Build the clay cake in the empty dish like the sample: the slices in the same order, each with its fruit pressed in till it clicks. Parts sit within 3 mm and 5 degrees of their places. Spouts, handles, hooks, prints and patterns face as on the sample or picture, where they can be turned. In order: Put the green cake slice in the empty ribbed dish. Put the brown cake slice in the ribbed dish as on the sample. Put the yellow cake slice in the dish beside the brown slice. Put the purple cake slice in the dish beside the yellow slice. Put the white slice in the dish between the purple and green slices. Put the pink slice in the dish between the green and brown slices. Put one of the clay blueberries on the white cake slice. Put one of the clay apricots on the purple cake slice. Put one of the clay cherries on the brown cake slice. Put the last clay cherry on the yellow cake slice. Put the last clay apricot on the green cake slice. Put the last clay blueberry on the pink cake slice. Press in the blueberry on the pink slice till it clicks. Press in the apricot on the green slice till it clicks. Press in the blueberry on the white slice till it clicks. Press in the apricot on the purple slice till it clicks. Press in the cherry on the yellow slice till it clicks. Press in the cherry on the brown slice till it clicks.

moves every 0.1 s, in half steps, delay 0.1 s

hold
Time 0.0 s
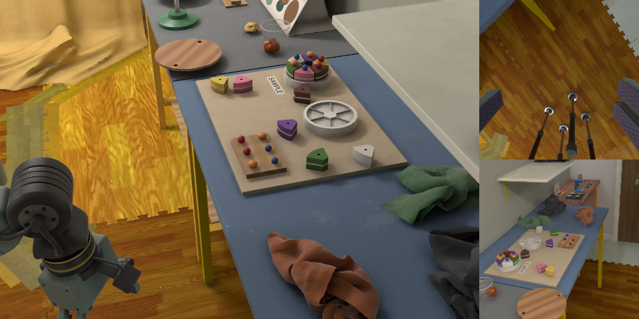C536 R451672395516599506463512408120e361651387

Re507512494
Re515532486
Re524544481
hold
hold
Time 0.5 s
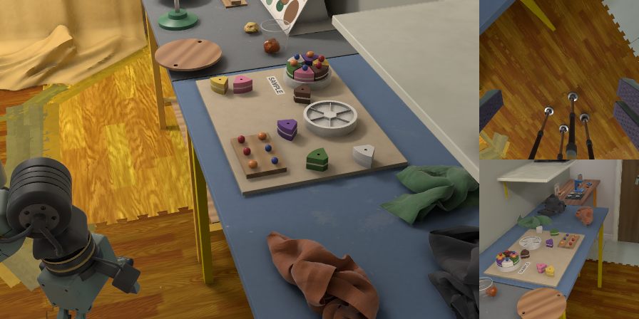C536 R451672395516599506463512408120e364657385

hold
hold
B501502500
B502505500
B504508500
B505511500
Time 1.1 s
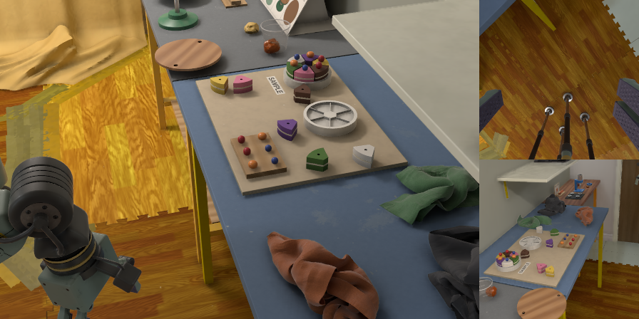C536 R451672396516599506463512408120e364658385

B506514500
B507517500
B509520501
B510523501
B512525500
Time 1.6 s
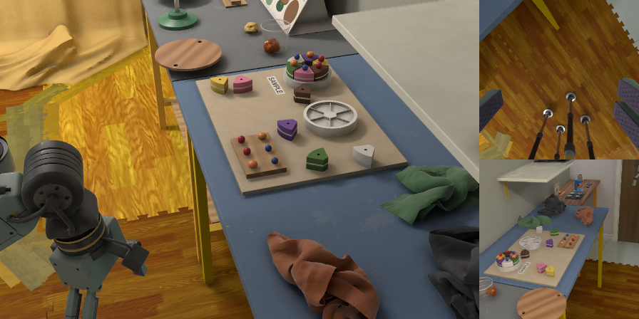C536 R453672405516599506463512408120e366658394

B513528500
B513530500
B514532501
B515533501
B516536500
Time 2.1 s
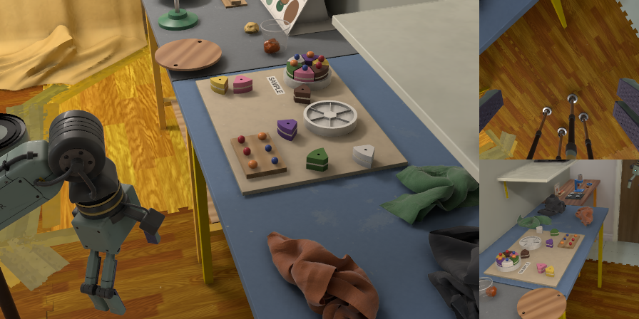C536 R456672422516599506463512408120e369658411

B517538500
B518540501
B518540501
B518541500
B519543500
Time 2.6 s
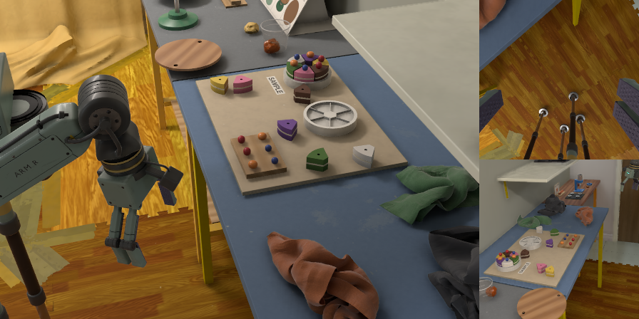C536 R461672445516599506463512408120e374658434

B520544501
B520544501
B520545500
B520545500
B520545501
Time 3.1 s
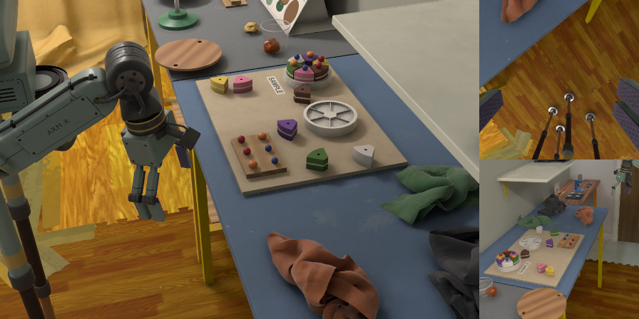C536 R466672471516599506463512408120e379658460

B520545501
B520545501
B519543500
B519543500
B518542501
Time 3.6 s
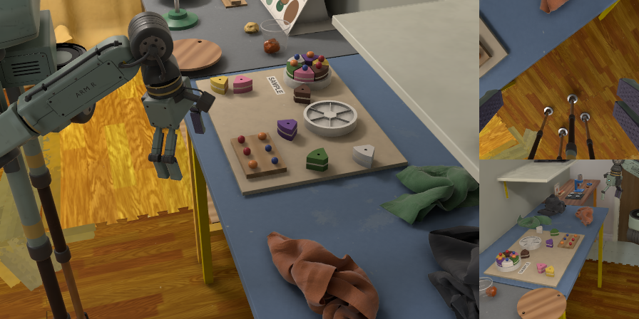C536 R471672498516599506464512408120e384658486

B518540501
B517538500
B516537500
B516536501
B515534501
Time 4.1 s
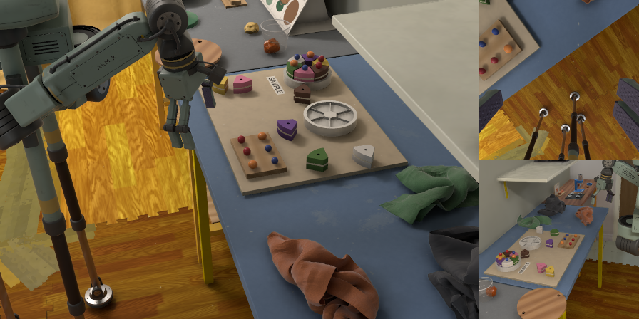C536 R475672521516599506464512408120e388658510

B514530500
B513529500
B512526500
B511524501
B509521501
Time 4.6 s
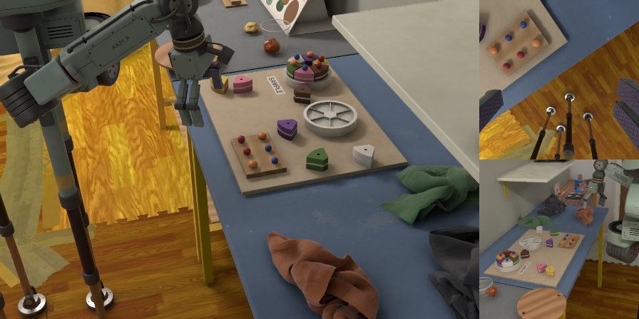C536 R478672540516599506464512407120e391658528

B508518500
B507515500
B506513500
B504510500
B503507500
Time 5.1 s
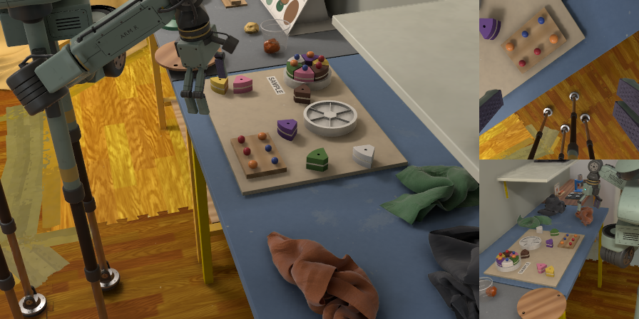C536 R480672551516599506464512407120e393658539

B502504500
hold
hold
hold
hold
R506502498499502498500
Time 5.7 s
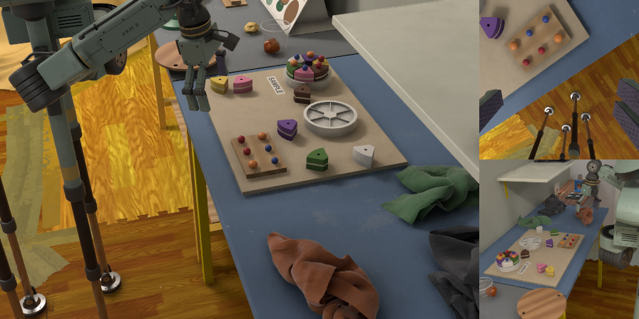C536 R481672553516599506464512407120e394658541

R517506493498504494500
R532510487497508490500e500500500
R545512482496510485500e501494502
R554514477493512481500e500498500
R565516471491514475500e500500500
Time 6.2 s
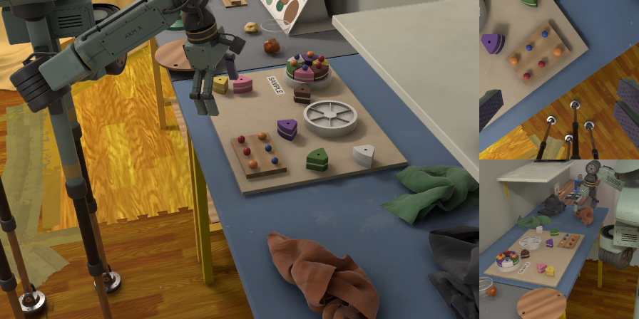C536 R487674550523597504460513409120e394658541

R574516466490516471500e500502500
R581514460489516468500e502504499
R588510456486514464500e499504498
R589506454485512460500e498504499
R591500453482510457500e498504499
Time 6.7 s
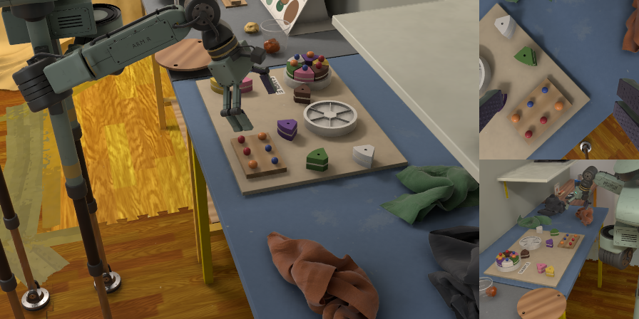C536 R508678540547588490452516414120e396658541

R588496456482506455500e498506499
R585490463481502453500e498506499
R582486472481496453500e500502500
R573484487482490455500e498500501
R564484500481484458500e498504499
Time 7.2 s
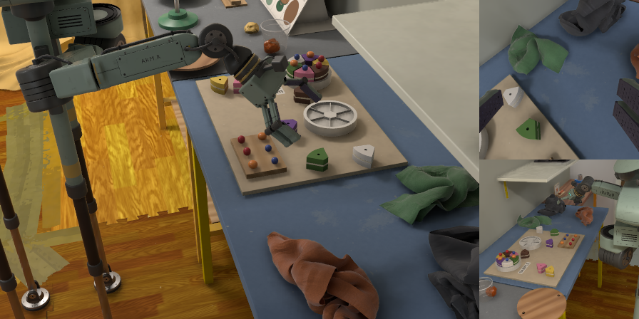C536 R532677529576560476456521413120e396658540

R555484514483478459500e499506498
R547488531484474461500e499506498
R536496544485470465500e499508498
R525504557486466471500e499508498
R514516562488462476500e499508498
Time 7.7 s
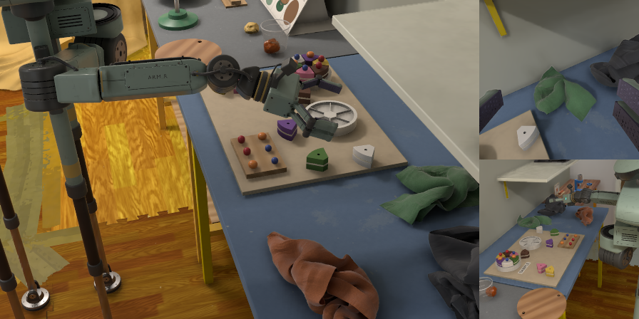C536 R546673534596526488483518403120e397659540

R507530566487462483500
R499542566488462487500e508504498
R492548564489464490500
R485550560490466494500
R483546552491470496500
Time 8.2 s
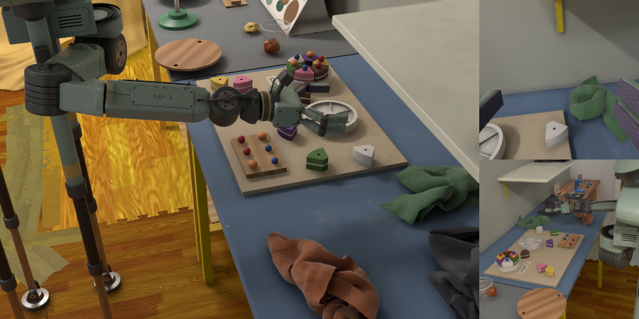C536 R547682552597511520519507402120e398661539

R481538544493474498500
R482530534496478499500
R486522524498484501500
R492514517498490501500
R496508509
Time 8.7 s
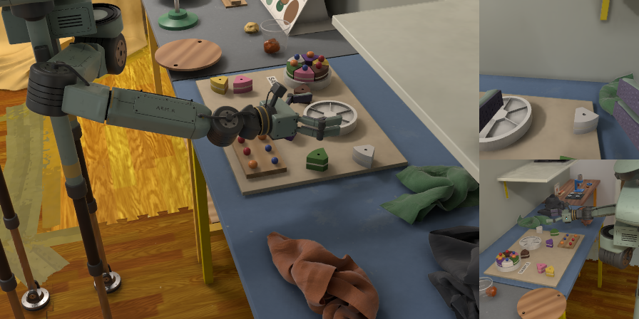C536 R542692563591510540540501409120e400660539

hold
hold
hold
Re497516497
Re490536492
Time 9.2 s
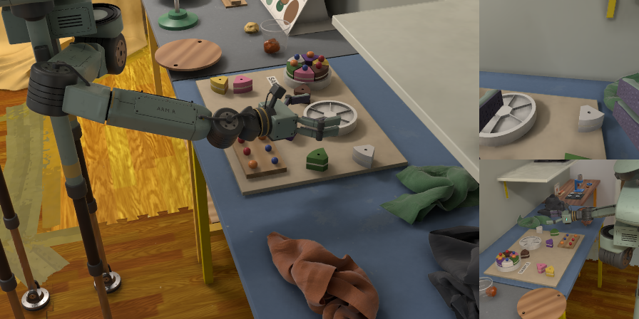C536 R542693564590511542542500409120e400660539

Re487546491
Re490546492
Re492546494
Re495540495
Re493542496
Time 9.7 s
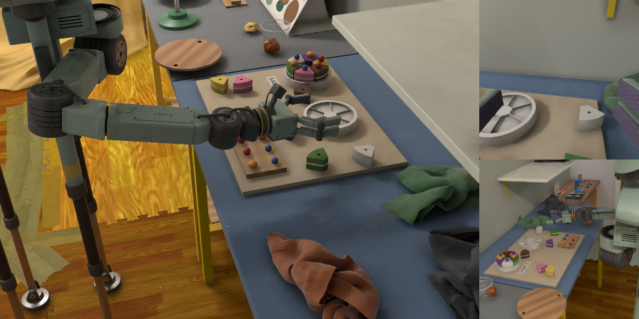C536 R542693564590511542542500409120e397672537

Re495540497
Re499542498
Re498540499
hold
hold
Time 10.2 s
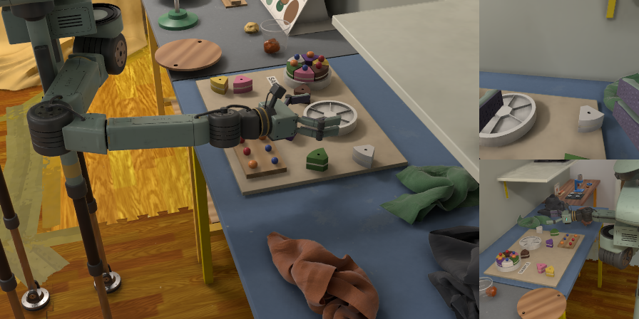C536 R542693564590511542542500409120e396682537

hold
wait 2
R497498497497498505460
R496496493494494510460
R495494487491492519460e510494499
R491494482486490526460
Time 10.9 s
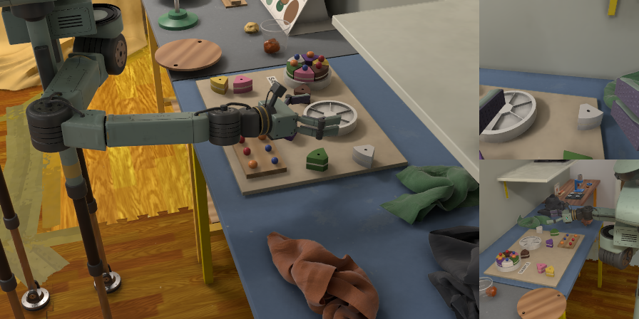C536 R541692563589515543544500410114e397679537

R490496476485488529460e524510498
R488492478483486529460e532498498
R491500475483488529466e532456502
R491498482480488528500e533430506
R491510482480488528500
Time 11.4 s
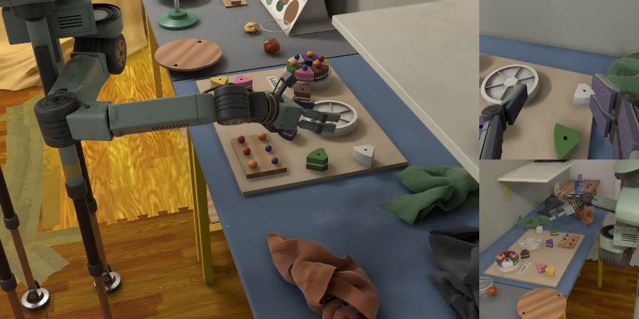C536 R539691557576543549554500416070e403675537

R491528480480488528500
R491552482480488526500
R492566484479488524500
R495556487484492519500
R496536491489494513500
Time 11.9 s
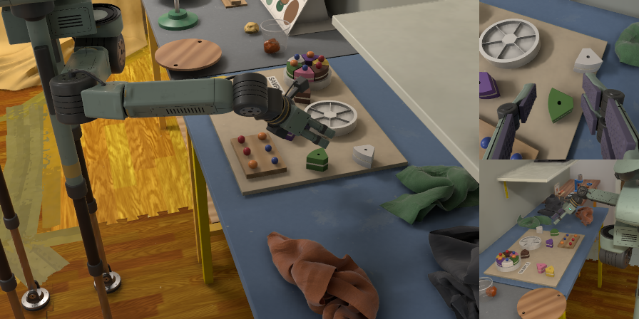C536 R536701552556569546563500423054e413665538

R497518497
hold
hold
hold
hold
